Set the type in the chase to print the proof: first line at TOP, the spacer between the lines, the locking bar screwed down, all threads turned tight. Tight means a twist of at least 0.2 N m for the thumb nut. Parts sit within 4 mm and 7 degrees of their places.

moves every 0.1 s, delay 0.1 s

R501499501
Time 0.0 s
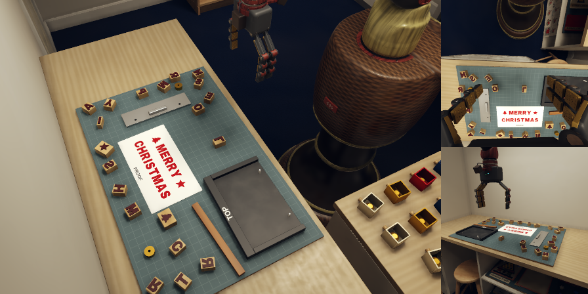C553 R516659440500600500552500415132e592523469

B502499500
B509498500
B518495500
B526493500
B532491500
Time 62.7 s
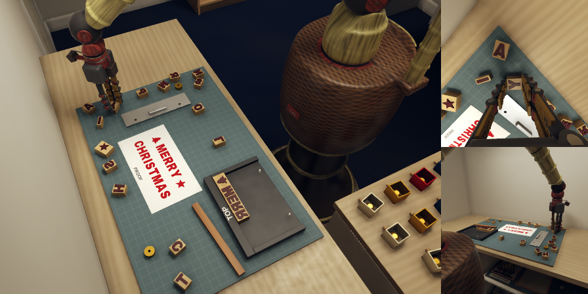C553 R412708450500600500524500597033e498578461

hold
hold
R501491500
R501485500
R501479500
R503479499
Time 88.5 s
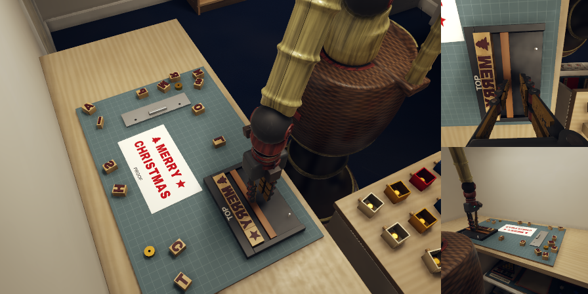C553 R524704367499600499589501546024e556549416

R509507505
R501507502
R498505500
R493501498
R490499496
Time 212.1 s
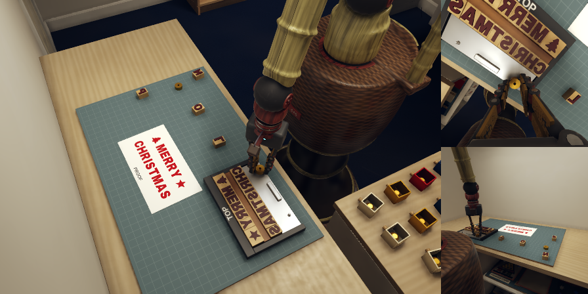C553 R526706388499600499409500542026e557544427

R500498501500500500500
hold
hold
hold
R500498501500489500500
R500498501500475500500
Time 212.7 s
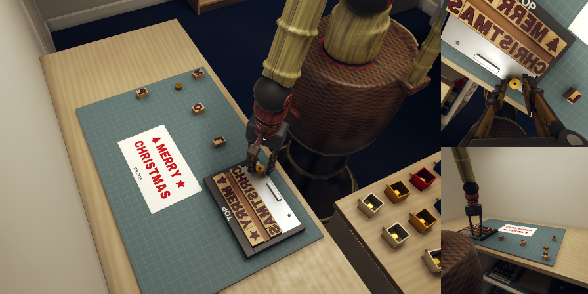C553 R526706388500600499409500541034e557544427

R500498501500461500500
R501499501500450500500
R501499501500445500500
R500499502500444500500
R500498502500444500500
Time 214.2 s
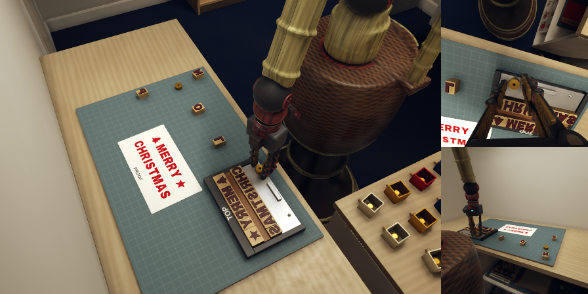C553 R526706388500600499570499429034e557544427

R500498501500443501500
R500498501500443500500
R500498501500444500500
R500498502500444500500
R501498502500444500500
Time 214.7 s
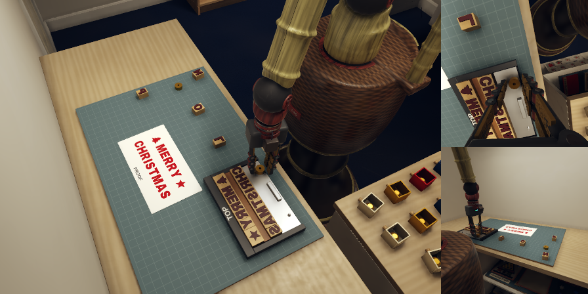C553 R526706388500600500594500533034e557544427

R501499501499444500500
R501499501499444500500
R500498501500443501500
R500498501500443501500
R500498501500444500500
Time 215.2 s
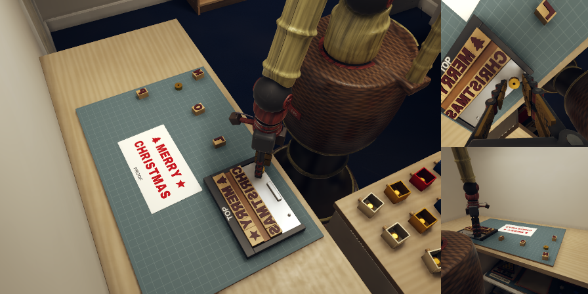C553 R526706388500600499520501598034e557544427

R500499501500446500500
R500498501500455500500
R501499502500467500486
R501498501499482500500
hold
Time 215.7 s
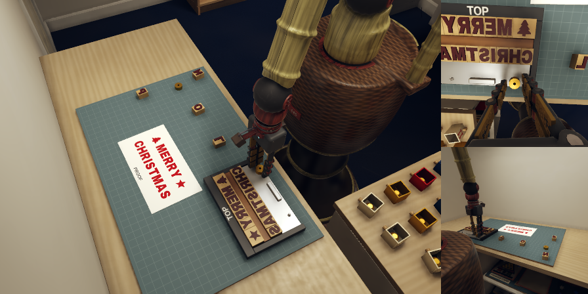C553 R526706388500600500447500585034e557544427

R500498501
hold
hold
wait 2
R500499501500500500495
hold
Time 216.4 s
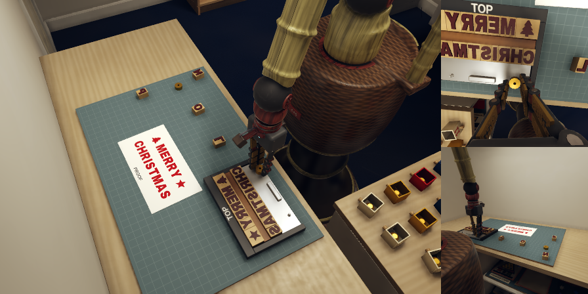C553 R526706388500600499443501582024e557544427

hold
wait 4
R500499501500511500500
R500499501500524500500
R500499501500539500500
R500499501500550500500
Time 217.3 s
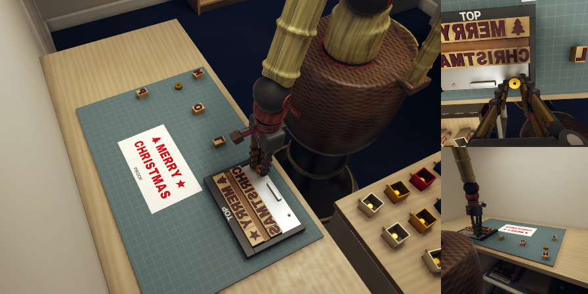C553 R526706388500600499463501593024e557544427

R500499502500556500500
R500499502500557500500
R500499502500556500500
R501499502500556500500
R501499502500557499500
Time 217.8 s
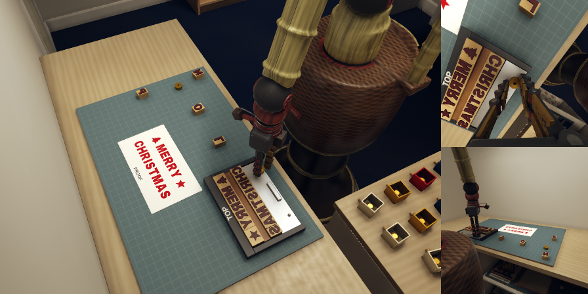C553 R526706388500600499559501581024e557544427

R501499502500557499500
R501499503500557499500
R501499503501556500500
R501499503501556499500
R502499502500556499500
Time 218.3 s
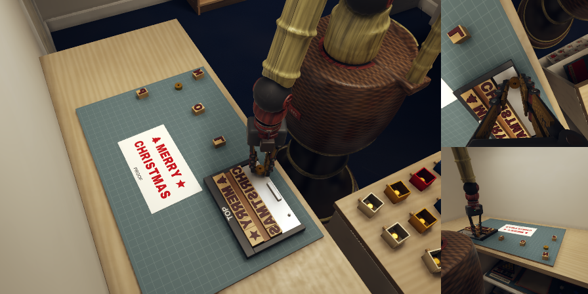C553 R525706388499600499600501491024e557544427

R502499502500557499500
R502499502500557500500
R502499502500557499500
R502499502500556499500
R502499502500556499500
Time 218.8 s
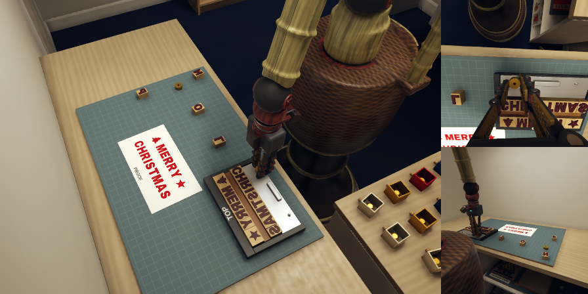C553 R525706388500600499543499410024e556544427

R502499501500557500500
R502499501500557499500
R502499501500557499500
R502499501499557499500
R502499501500556500500
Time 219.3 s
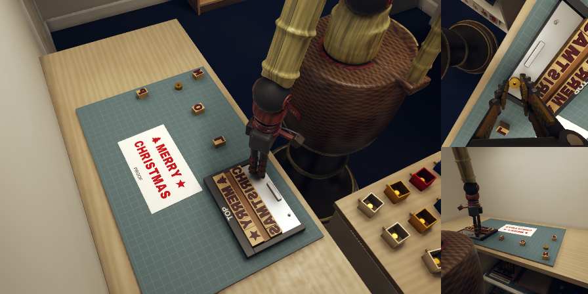C553 R526706388500600500445500417024e556544426

R502499501500556500500
R501499501500557500500
R501499501499557499500
R501499501499554500500
R501499501500545500500
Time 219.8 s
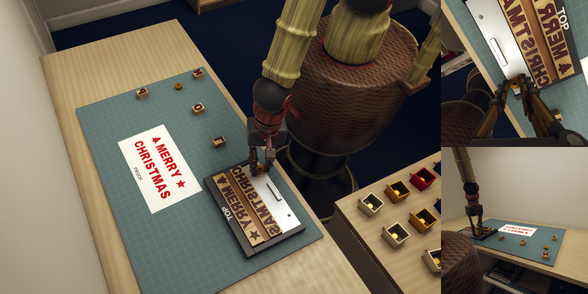C553 R526706388500600499400500504024e556544426

R501499501500533500510
R501499501500518499500
hold
R501499501500501500500
hold
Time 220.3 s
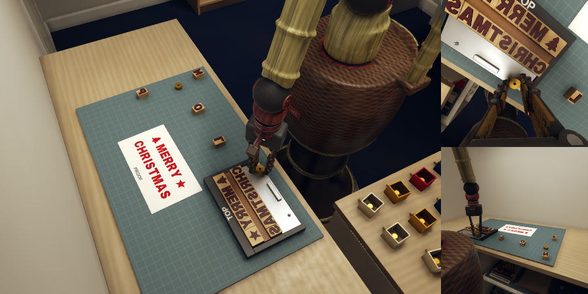C553 R526706388500600499410500543029e556544426

hold
hold
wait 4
R499499501
hold
R500498501
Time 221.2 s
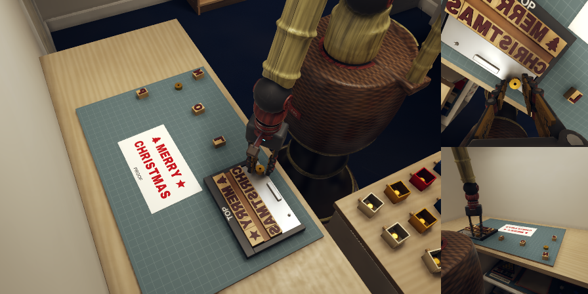C553 R526706388500600499410500543034e556544426

hold
R501498502500498500500
R501499502500488500500
R500499501500476500500
R500498501500462500500
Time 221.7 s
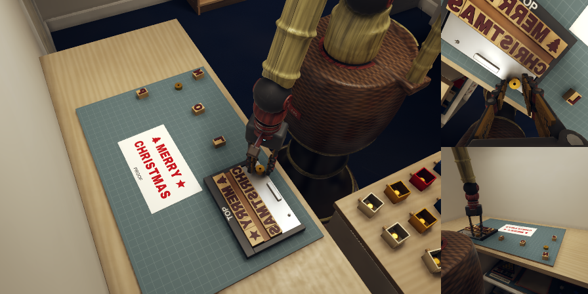C553 R526706388500600500409500540034e556544426

R500498501499451500500
R501498501499445500500
R500499502500443500500
R500499501500443500500
R500499501500444500500
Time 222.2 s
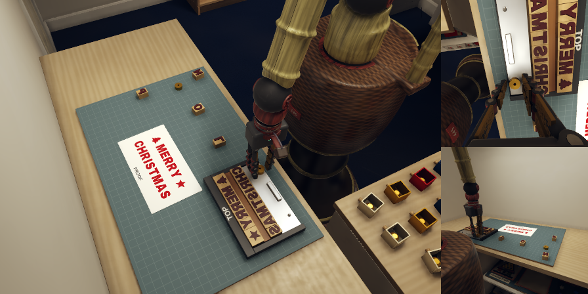C553 R526706388500600499412500453034e556544426

R500498501500444500500
R500498502500444500500
R501498501499443500500
R501498501499443500500
R500498501500444501500
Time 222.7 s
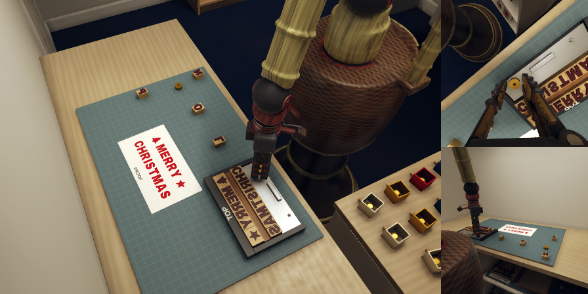C553 R526706388500600499495499400034e556544426

R500499502500444501500
R500499501500444500500
R500498501500444500500
R500498501500443500500
R501499502500443500500
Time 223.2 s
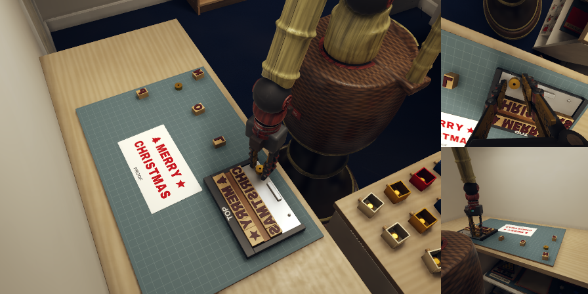C553 R526706388500600499576500436034e556544426

R501499502500444500500
R500498501499444500500
R500498501499444500500
R500498501500444501500
R501499501500443501500
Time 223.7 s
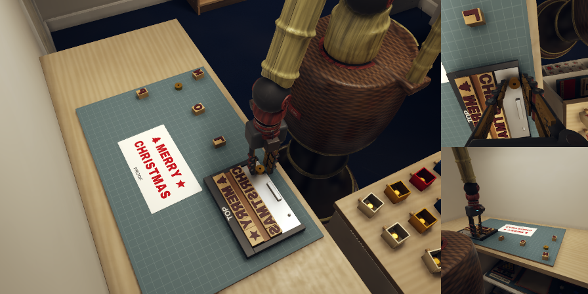C553 R526706388500600499591500542034e556544427

R501498501500443500500
R500498501500444500500
R500498501499444500500
R500499501499444500500
R500499502500445500500
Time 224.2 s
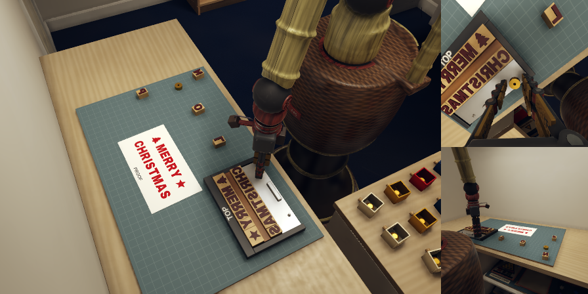C553 R526706388500600499511501599034e556544427

R500498501500455501500
R501498501500467501486
R501498501500482500500
hold
hold
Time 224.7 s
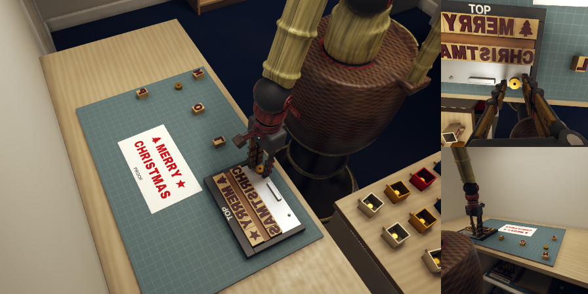C553 R526706388500600500443500582034e557544427

hold
hold
hold
R500499502499500500495
hold
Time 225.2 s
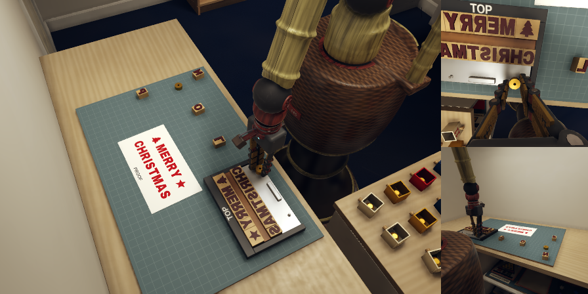C553 R526706388500600500443500582024e556544426

R500499502500500500500
hold
hold
hold
R500499501500512500500
R500499501500525500500
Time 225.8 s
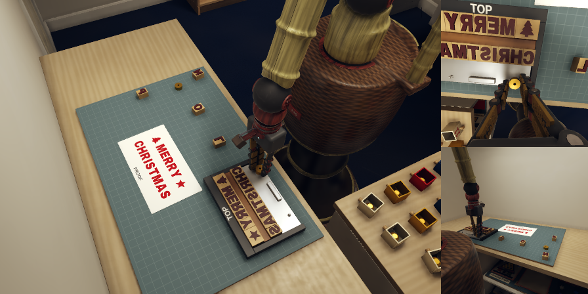C553 R526706388500600499444501583024e556544427

R500499502500539500500
R500499502500550500500
R501499502500555500500
R501499502500556500500
R501499502500556500500
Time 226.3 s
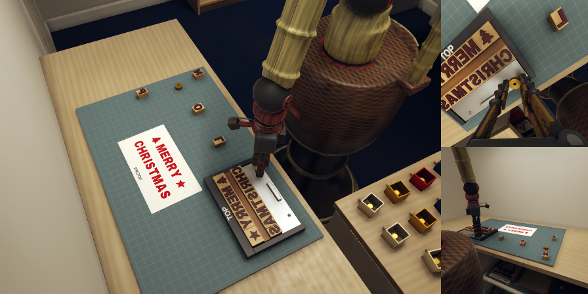C553 R526706388500600499522501597024e556544427

R501499502500557499500
R501499502500557499500
R501499502500557500500
R501499502500556500500
R501499502500556499500
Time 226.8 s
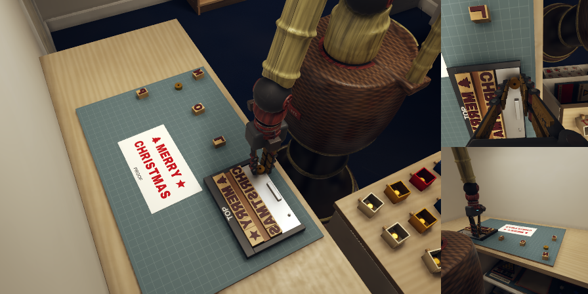C553 R526706388499600499595501531024e556544427

R501499501500557499500
R501499501500557499500
R501499501500556499500
R501499501500556499500
R501499501500557500500
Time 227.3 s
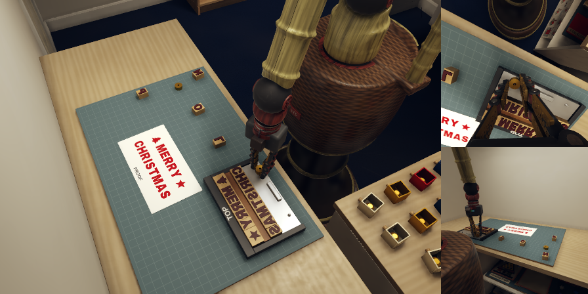C553 R525706388500600499576500435024e556544426

R501499501500557500500
R501499501499557500500
R501499501499556500500
R501499501500556499500
R501499501500557499500
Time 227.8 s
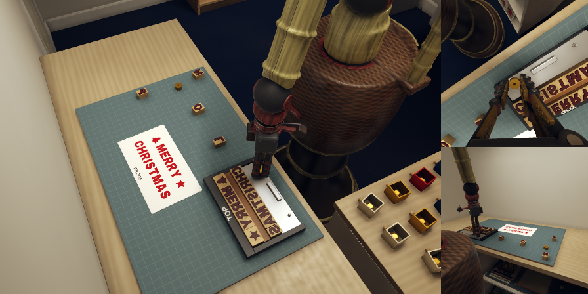C553 R526706388499600499493499400024e556544426

R501499501500557500500
R501499501500556500500
R500499501500556500500
R500499501499557500500
R500499501499557500500
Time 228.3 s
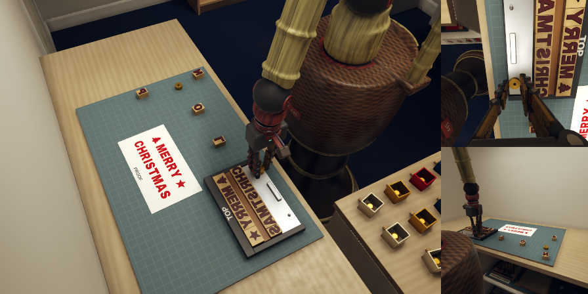C553 R526706388500600500407500464024e556544426

R500499501500555500500
R500499501500545500500
R500499501500533500510
R500499501500518500500
hold
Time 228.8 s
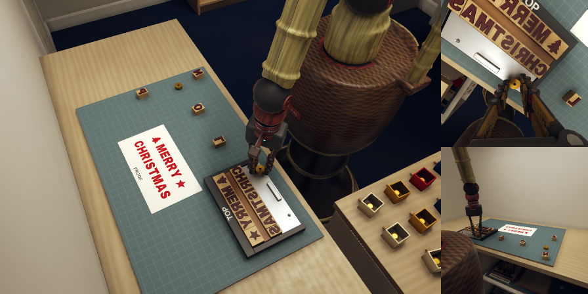C553 R526706388500600499409500542024e556544426

hold
hold
hold
hold
hold
R501498501500489500500
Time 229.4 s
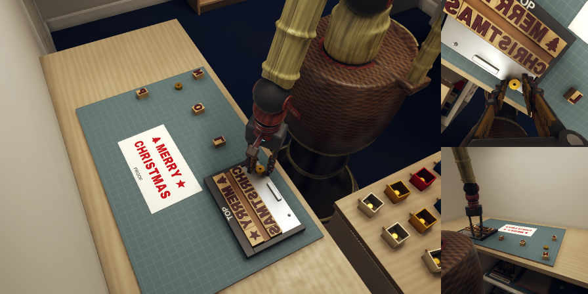C553 R526706388500600499410500543034e556544426

R501498501500475500500
R500498501500461500500
R500499502500450500500
R500499502499445500500
R501499502499444500500
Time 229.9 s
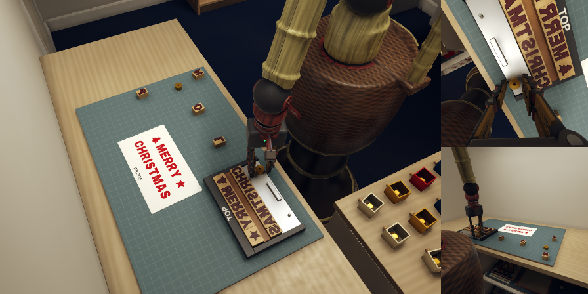C553 R526706388500600500400500493034e556544426

R500498501500444500500
R500498501500443500500
R500498501500443500500
R501499501500444500500
R501498501500444500500
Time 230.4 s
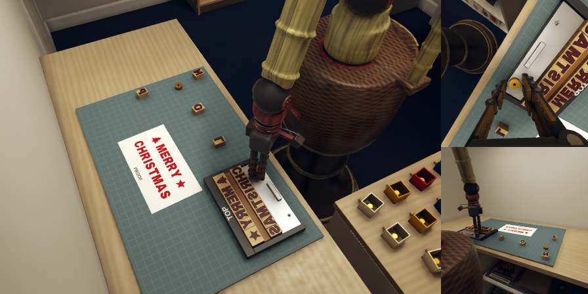C553 R526706388500600499464499407034e556544426

R500498502500444500500
R500498502499443500500
R500499501499443500500
R500499501500444501500
R500499501500444501500
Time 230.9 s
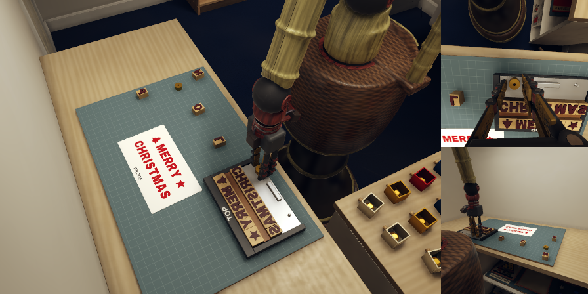C553 R526706388500600499562499421034e556544426

R501498501500444500500
R500498501500444500500
R500498501500443500500
R500499502500443500500
R501499501499444500500
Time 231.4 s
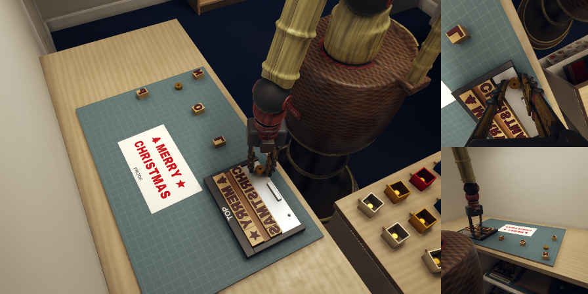C553 R526706388500600500599500512034e556544426

R501498501499444500500
R500498501500444501500
R500498501500444501500
R500498501500443500500
R500498501500443500500
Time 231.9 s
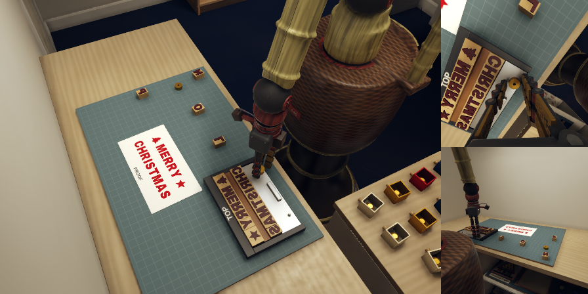C553 R526706388500600500541501591034e556545426

R500499501499444500500
R501499502499446500500
R501498502500455500500
R500498501500467501486
R500498501500482500500
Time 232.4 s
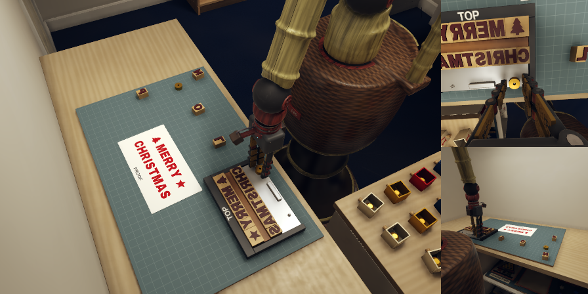C553 R526706388500600499452500588034e556545427

R501498501500494500500
R500498501
hold
hold
hold
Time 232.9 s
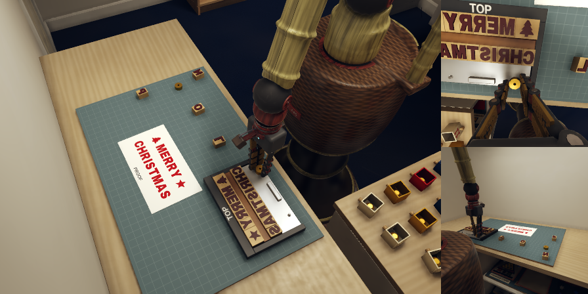C553 R526706388500600500444500583024e556544427

R500499501500500500495
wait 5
R500499502500512500500
R500499502500525500500
R500499502500539500500
R500499502500550500500
R500499502500555500500
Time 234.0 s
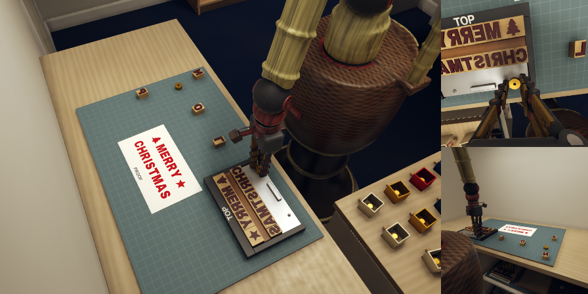C553 R526706388500600500465500594024e556545426

R501499502500556500500
R501499502500556500500
R501499502500556500500
R501499502500557500500
R501499502500557500500
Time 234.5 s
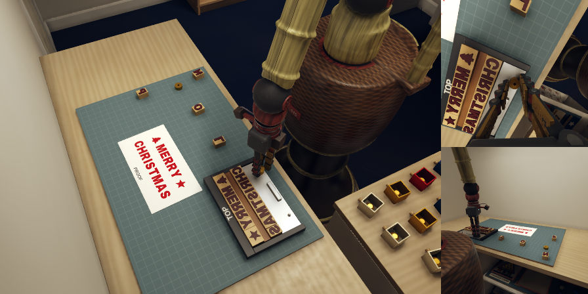C553 R526706388500600499567501574024e556544426

R501499502500556500500
R501499502500556500500
R501499502500556500500
R501499502500556500500
R501499501500557500500
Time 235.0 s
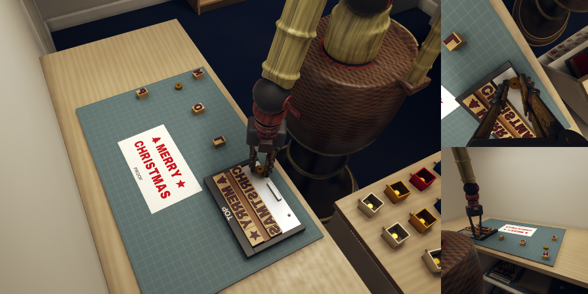C553 R525706388500600499598500480024e556544426

R501499501500557500500
R501499501499556500500
R501499501499556500500
R501499501500556499500
R501499501500556499500
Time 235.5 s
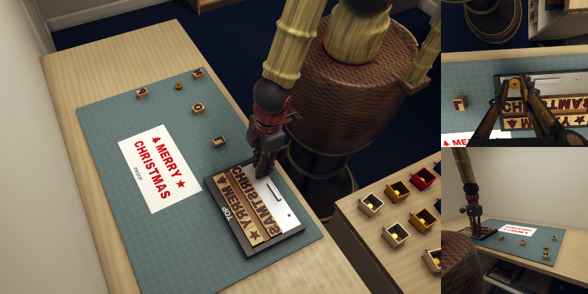C553 R526706388499600499544500410024e557544426

R501499501499557500500
R501499501499557500500
R501499501500556500500
R501499501500556499500
R501499501500556500500
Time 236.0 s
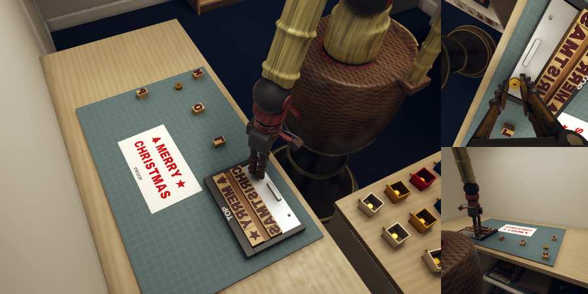C553 R526706388500600499437499422024e556545426

R500499501500557500500
R500499501500557500500
R500499501499555500500
R500499501499545500500
R500499501500532500510
